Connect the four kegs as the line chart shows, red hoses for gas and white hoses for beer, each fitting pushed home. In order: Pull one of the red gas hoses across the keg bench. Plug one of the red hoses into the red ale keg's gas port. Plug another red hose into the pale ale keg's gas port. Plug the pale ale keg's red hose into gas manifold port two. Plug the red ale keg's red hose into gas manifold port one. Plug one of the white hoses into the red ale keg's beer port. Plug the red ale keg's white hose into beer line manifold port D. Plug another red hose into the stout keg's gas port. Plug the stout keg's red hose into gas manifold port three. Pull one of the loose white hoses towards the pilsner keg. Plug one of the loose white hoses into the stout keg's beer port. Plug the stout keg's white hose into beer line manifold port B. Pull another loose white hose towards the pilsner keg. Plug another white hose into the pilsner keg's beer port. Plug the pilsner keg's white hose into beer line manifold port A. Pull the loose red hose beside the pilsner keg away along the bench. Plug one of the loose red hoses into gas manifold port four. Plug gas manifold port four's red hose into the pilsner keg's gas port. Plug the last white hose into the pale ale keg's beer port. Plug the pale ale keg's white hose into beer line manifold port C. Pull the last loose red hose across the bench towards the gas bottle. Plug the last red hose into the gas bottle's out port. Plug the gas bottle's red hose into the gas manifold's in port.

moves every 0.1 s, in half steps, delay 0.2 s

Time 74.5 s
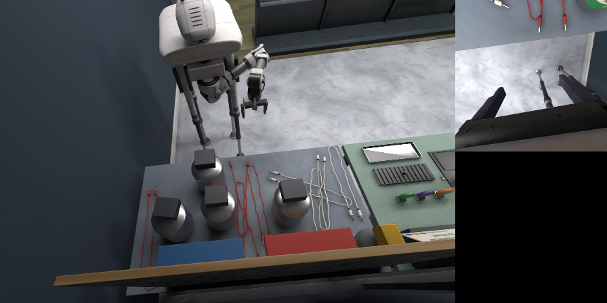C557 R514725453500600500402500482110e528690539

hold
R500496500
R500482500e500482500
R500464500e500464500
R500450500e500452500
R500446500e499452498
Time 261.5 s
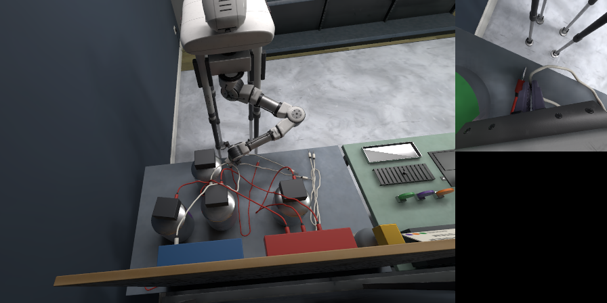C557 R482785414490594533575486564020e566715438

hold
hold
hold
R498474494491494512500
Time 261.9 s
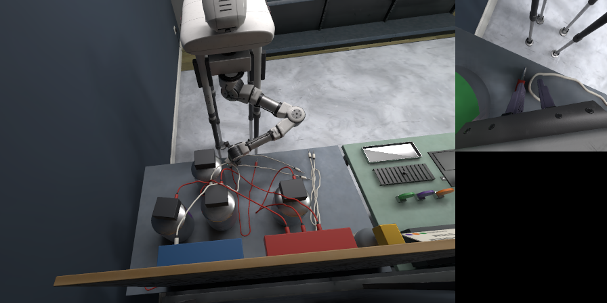C557 R482785414490594533575486564027e566715438

R496446488481490522500
R499416488483492518500
R501400492493496508503
R502382493500496503500e507444500
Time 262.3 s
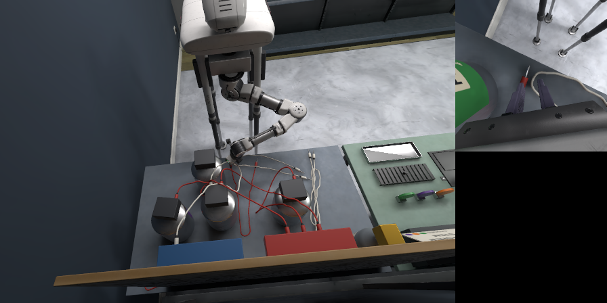C557 R481776413479595524573499568027e570713446

R502366493501496502507e505434494
R503350498500494500500e502424493
R508348497502488499503
R525358494502472499500
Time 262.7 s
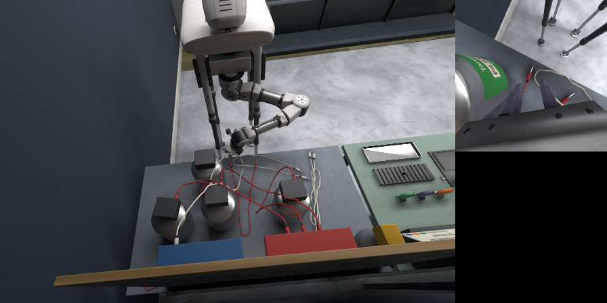C557 R482749411478595522571500571034e572700446

R543376488501454502500e513434558
R556412485501442502500e518448581
R562446483501434502500e514464589
R566474481503432500500e513482588
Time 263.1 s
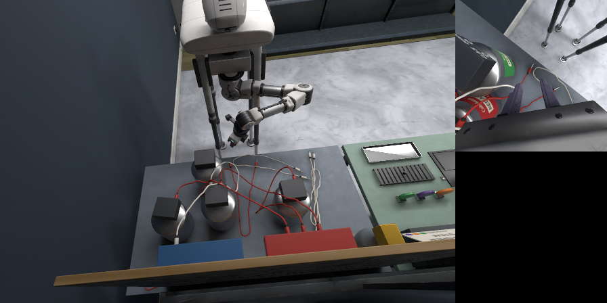C557 R489724409473595515549500587037e574687456

R567488480502432499500e510490583
R567496480502432499500e506488581
R568500481500432500500e499486578
R568500481500434500500e496484571
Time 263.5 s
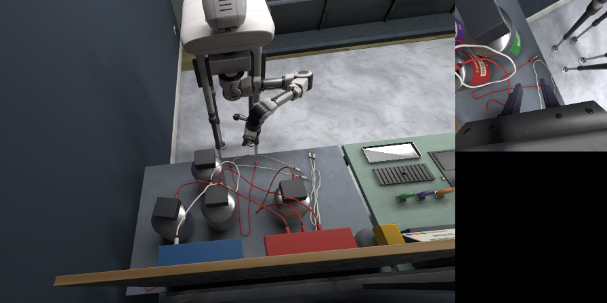C557 R503721405469595501503499600037e576684473

R568500481499434498500e494484565
R571500482500434497500e492480559
R571500482500432500500e488478554
R571500482500432500500e487474550
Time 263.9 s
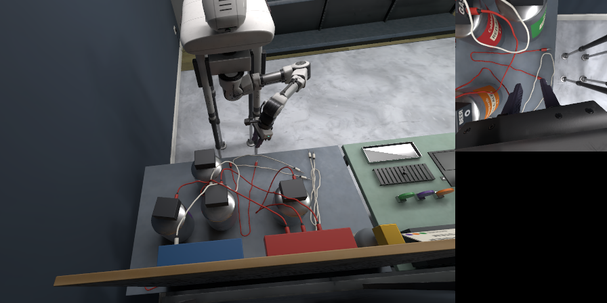C557 R517721401473595487457500590037e575681487

R571500482500432500500
R571500484502434499500
R571500484502434499500e487470530
R572500483500434497500e486464525
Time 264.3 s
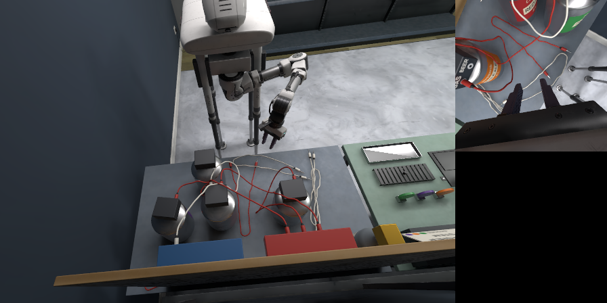C557 R531721398481595477420499560037e573677496

R571500484499434498500e485462516
R572500486500432500500e486464511
R573500488500432500500e487464502
R573500488500432500500e495484494
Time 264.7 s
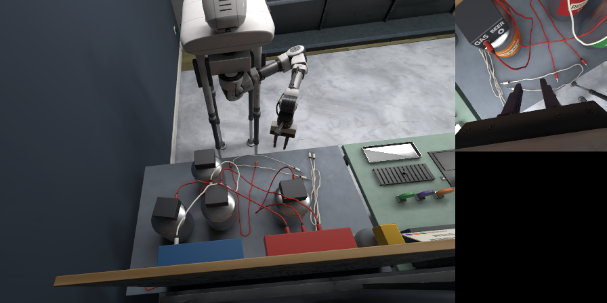C557 R545721394495596471401499517037e570669499

R573500488500434500500e503500488
R572506486500434500500e504498482
R572512486502434499500e508504477
R572530489502432499500e513520470
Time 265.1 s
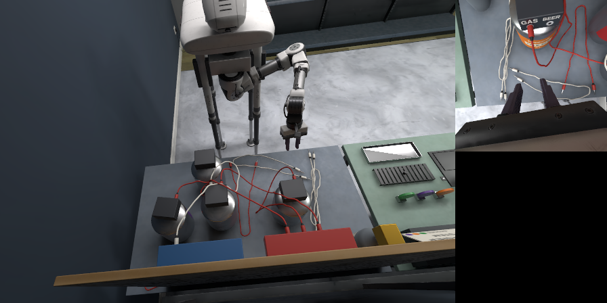C557 R560721392508596472405499470037e570667497

R570556490500434500500
R557594492499446498500
R541628494499462498500e516546475
R523650498502480499500e518562481
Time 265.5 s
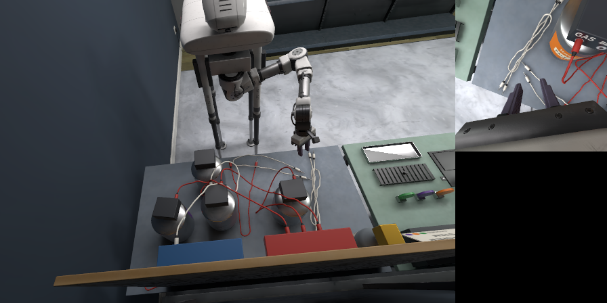C557 R574732389519596479427500432037e573672492

R510654500e517572482
R503646498e514574482
R502630496e510566483
R502598496
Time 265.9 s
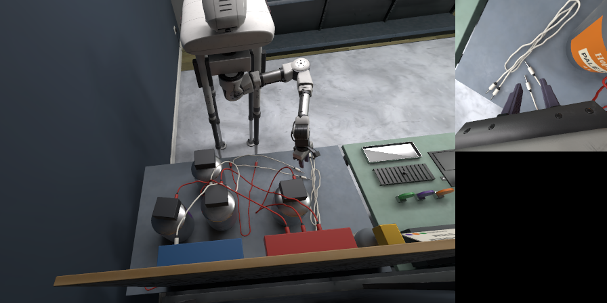C557 R578762389522596482434501425037e576686487

R503566498
R503530498
R500512500
hold
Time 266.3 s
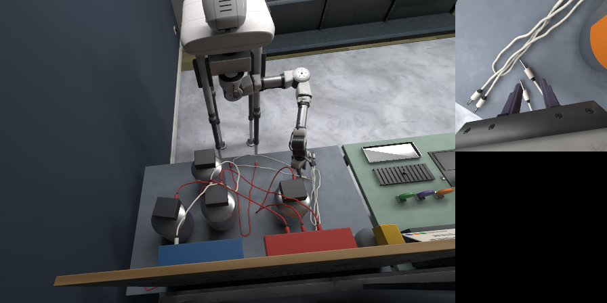C557 R579777388522596481433501425037e577694485

hold
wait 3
R506518495498500501500
R512538489
R515550486498502501500
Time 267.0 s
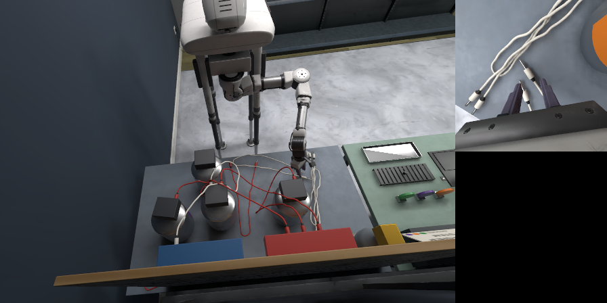C557 R579778388522596481433500426037e577695485

R513546488499502498500e500524487
R511540492e500516487
R507532492499500498464
R506520501
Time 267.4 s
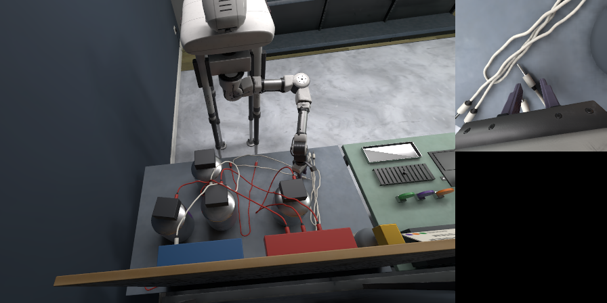C557 R582788385522596480433500426037e577701482

R507506502
R505500504
hold
hold
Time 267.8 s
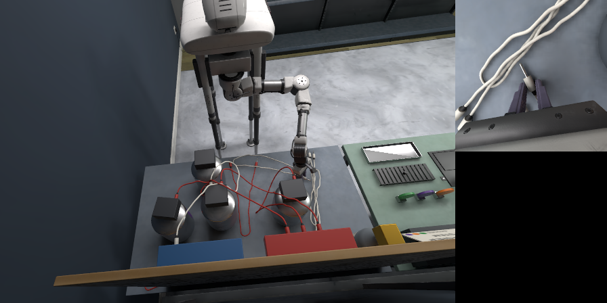C557 R583790386522595480433500426015e577702482

hold
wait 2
R498478501
R497454502
R498430504
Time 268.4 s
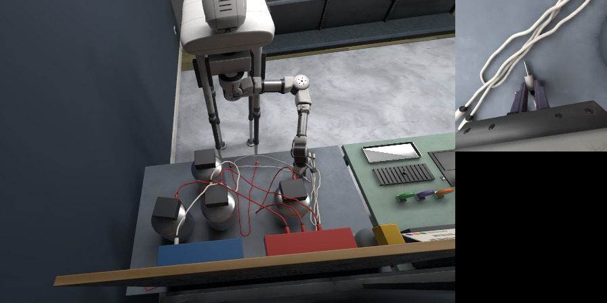C557 R583790386522595480433500426015e577702482

R496418505499500498500
R498400504495500494500e496438518
R500386503492500489500e493430528
R501372502486500485500e489428538
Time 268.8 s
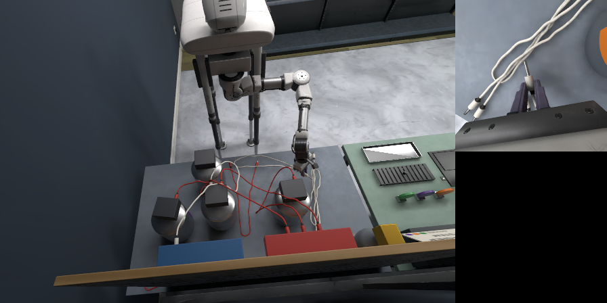C557 R582775386523595479433500426015e577693486

R504364502483500480500e485432546
R500360500482500479500e481432542
R490362497482502479500e479436536
R466372491481504482500e478440521
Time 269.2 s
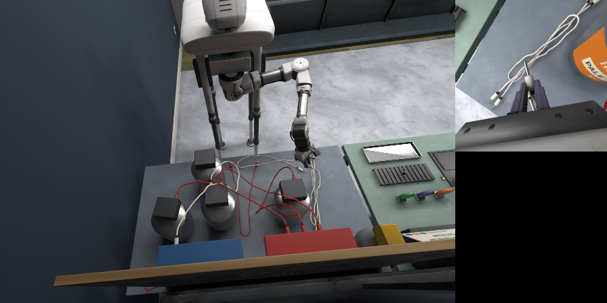C557 R582749387534589470433500426015e574678494

R437386482484508485500e482446506
R405418474490510490500e492458479
R384450465496514495500e510496450
R370478463500514500500e516512425
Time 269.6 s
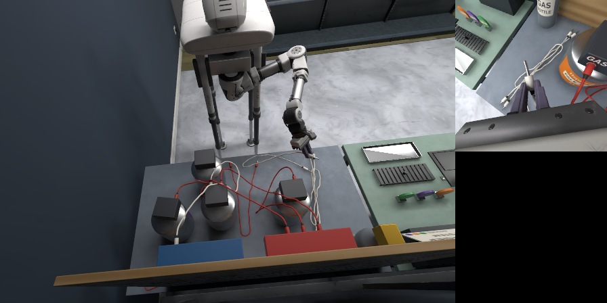C557 R573724385543580458430500428015e570667496

R366494461501514502500e511500412
R364500462501514502500e500480400
R364500462502516503500e499498388
R362500463502516503500e498516377
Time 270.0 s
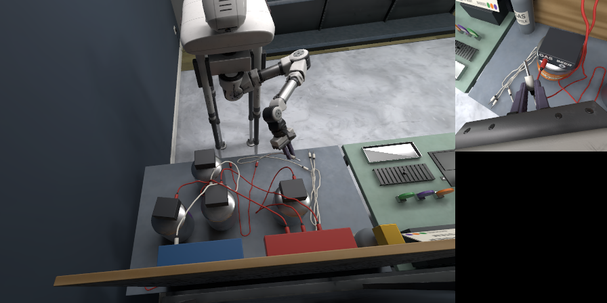C557 R547720378539579454424500436015e572667478

R364502462504516505500e484508372
R364502462504516502500e468488371
R364500462504516502500e454480372
R362500463502514503500e447498370
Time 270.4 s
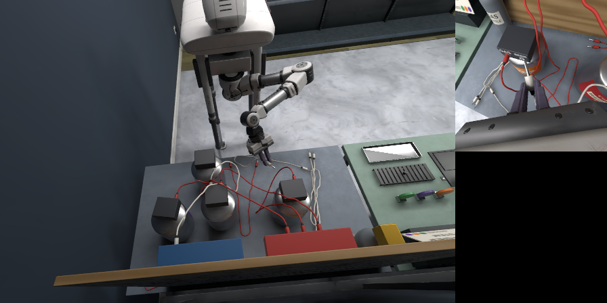C557 R519720370532581451417500444015e569667453

R364500465502514503500e442522369
R364502465504516502500e431522374
R364500465504516502500e420506387
R363500468504518502500e410494400
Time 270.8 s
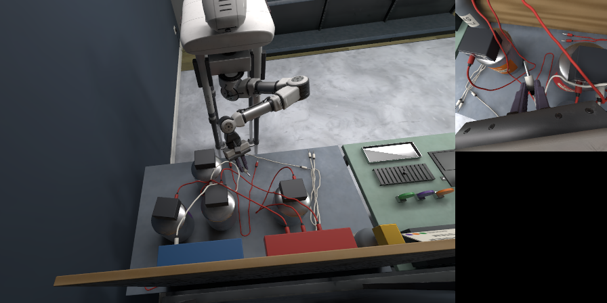C557 R492720363526583450412500453015e557669426

R361500474505520504500e408496411
R359500486506522505500e407500422
R358500494509526506500e406504431
R358502507512530503500e407508440
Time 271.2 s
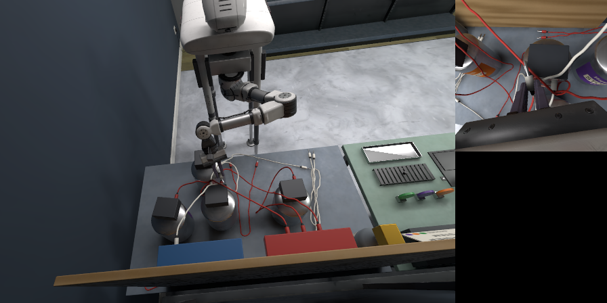C557 R464720357519585451406500465015e537668408

R358502517515532504500e406512445
R359504526518534504500e404514452
R362506529519536506500e407516460
R372526529520536503500e408526464
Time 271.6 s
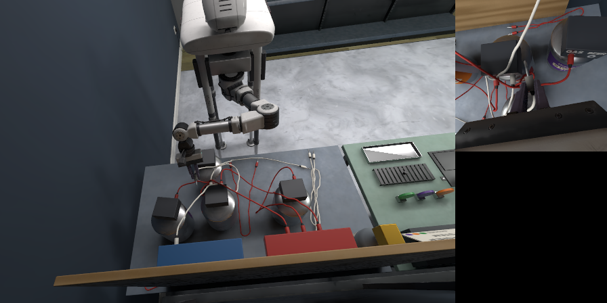C557 R435720359507590456401501485015e518670396

R389548518518534501500e416540468
R429568488511522502500e445546476
R470574460506510501500e474546485
R496556451e491534492
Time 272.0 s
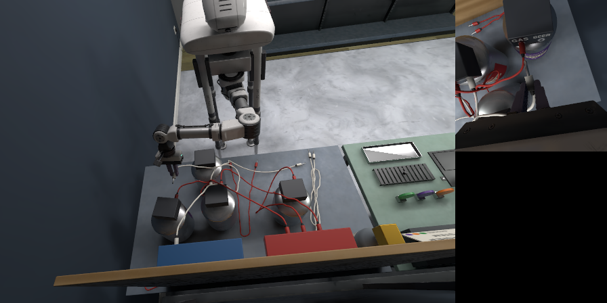C557 R410727364497595468400500509015e501676390

R500532460
R499512478
hold
R502500499
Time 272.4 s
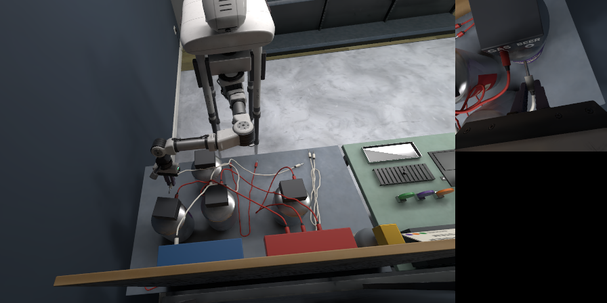C557 R408737355496595470401500511015e499682389

R502500499
hold
hold
hold
R488502494
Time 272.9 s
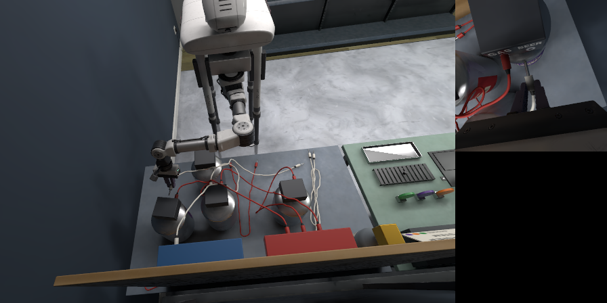C557 R408737355496595469401500511015e499682389

R477502490
R478502487
R486502488
R495500486498500501500
R498500487
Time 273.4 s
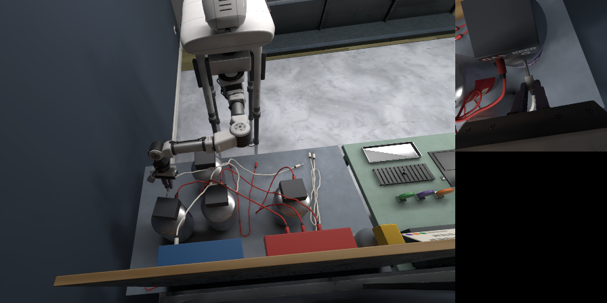C557 R405737353497595469401500511015e495682388

R498500487
R498500487
hold
hold
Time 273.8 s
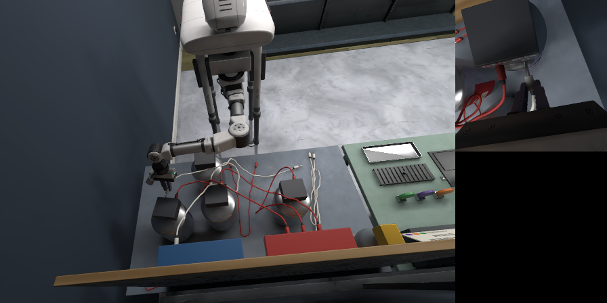C557 R404738350496595469401500511015e495683388

hold
R500500490
R498500481
R497500470e487496500
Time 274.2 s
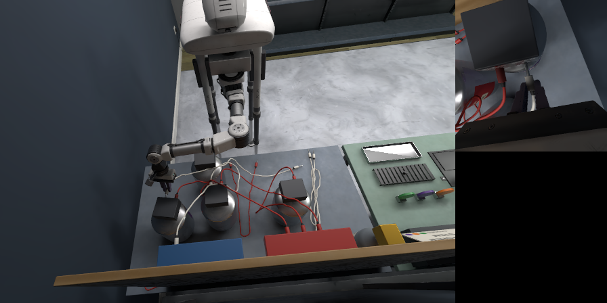C557 R404738349496595469401499512015e494683388

R496500465
R498500464
R497500470
hold
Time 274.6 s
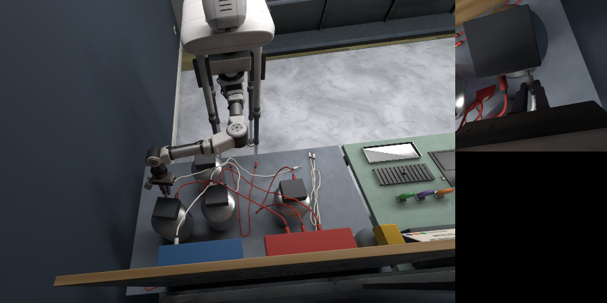C557 R403737345496595471401500511015e492683388

R501500492
R500500493
hold
hold
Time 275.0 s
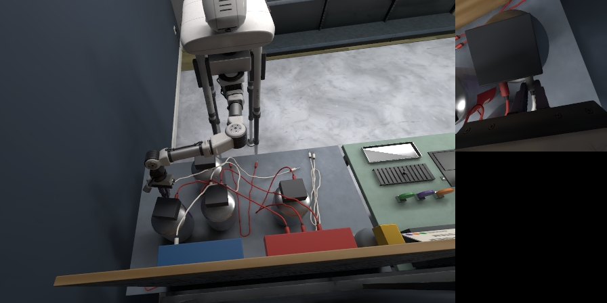C557 R403738343496595470401499512015e492684388

R500500500500500500500
hold
hold
hold
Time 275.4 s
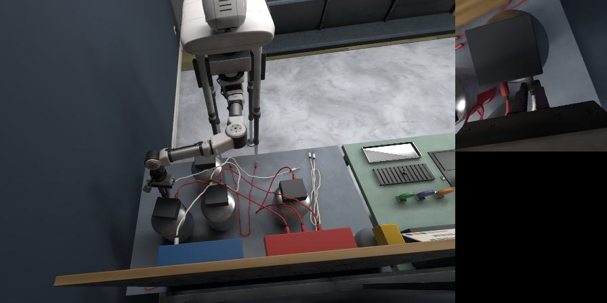C557 R403738343496595470401500512015e492684388

hold
R500500497500500500515
R499500496497500500500
R501500494497498500500
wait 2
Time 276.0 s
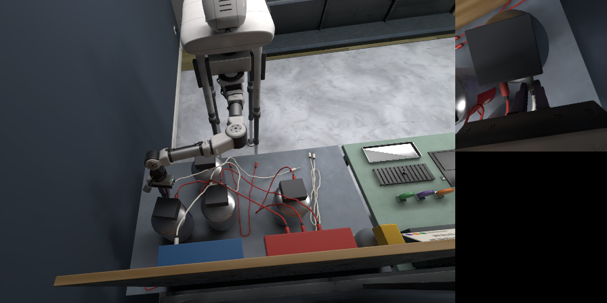C557 R403737343496595469401500512026e492684388

hold
hold
hold
hold
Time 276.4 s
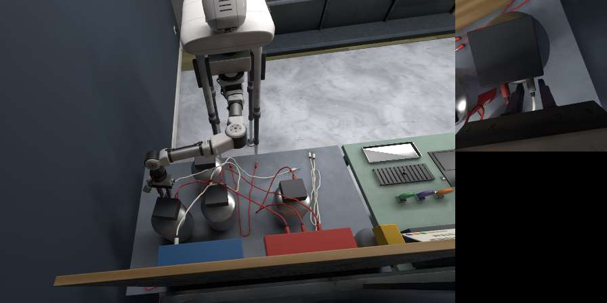C557 R403738342496595469401500511030e492684388

hold
hold
R498502501
hold
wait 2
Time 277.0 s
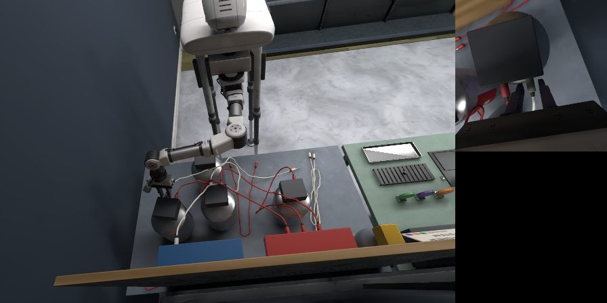C557 R403738343496595469401500511030e492684388

R503482510
R503462520
R503434528
R502422533e504454509
R498432551
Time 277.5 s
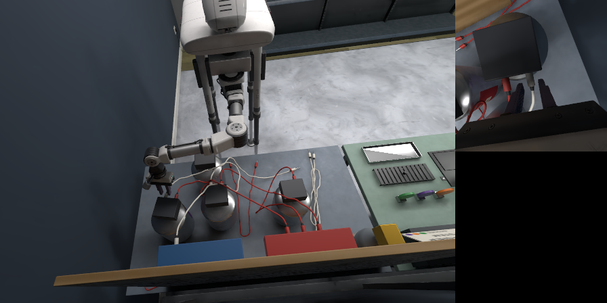C557 R404731346496595469401500511030e493681388

R495458566
R492482563
R495494544
R497500522
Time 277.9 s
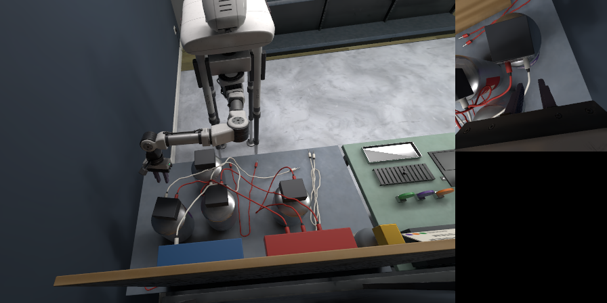C557 R403721357496595469401500511030e494674390

hold
hold
hold
hold
hold
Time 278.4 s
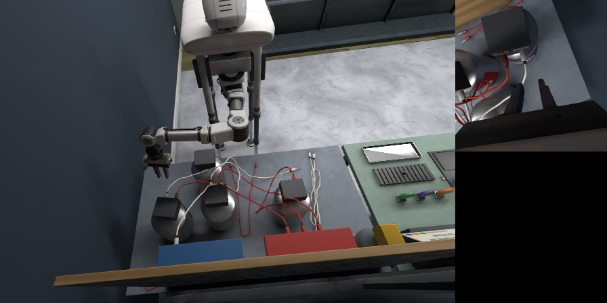C557 R402721360497595469401500511030e494674390

hold
B504498500
B514491500
B526482500
B535476500
B535476500
B525483500
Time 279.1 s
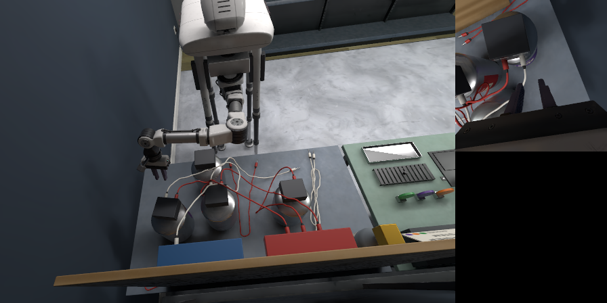C557 R399721353496595469401500511030e489674380

hold
hold
hold
hold
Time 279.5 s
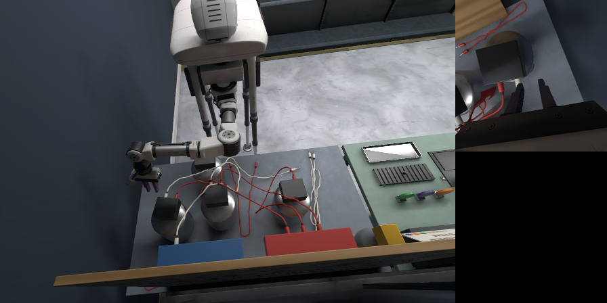C557 R393721344497595469401500511030e485674373

hold
hold
R501498502
hold
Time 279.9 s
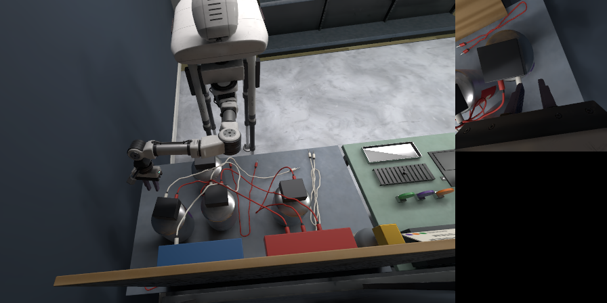C557 R394721345497595469401500511030e485674374

hold
R520498507500494500500
R543496518498486501500
R573494528497474500500
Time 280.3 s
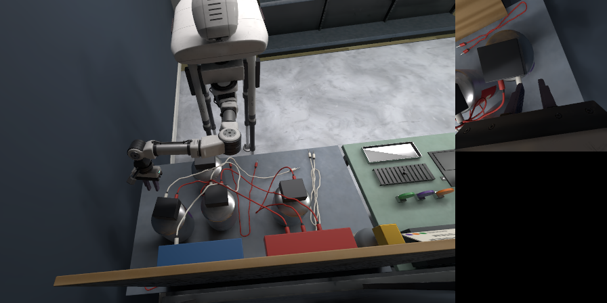C557 R394721345497595469401500511030e486674374

R596492535496466501500e577482520
R614490542494460499500e589474528
R625490546496458498503e595474536
R629490548496456498500e594478542
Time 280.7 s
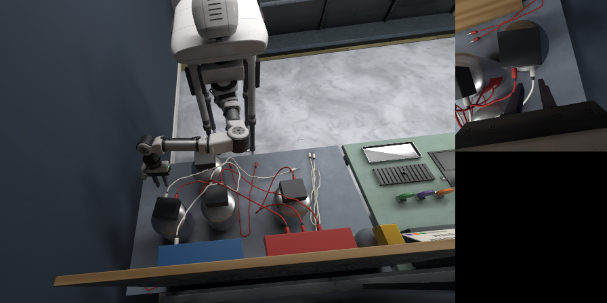C557 R410720350502594466400499492030e501671378

R629490548496456498500e596482548
R628490551498456497500e592484553
R628490551498456497500e590484560
R627490550498456497500e589484568
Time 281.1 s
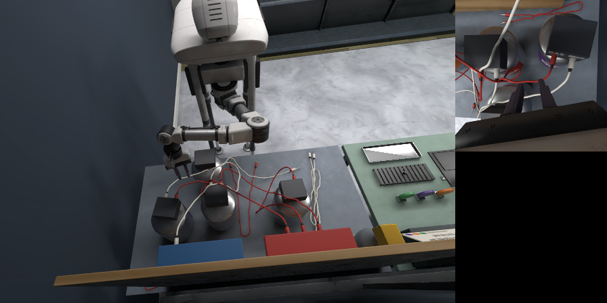C557 R436718360513593465407499463033e521667387

R630490550498454497500
R630490550498454497500
R628490551496456495500
R628488551498456494500e575470614
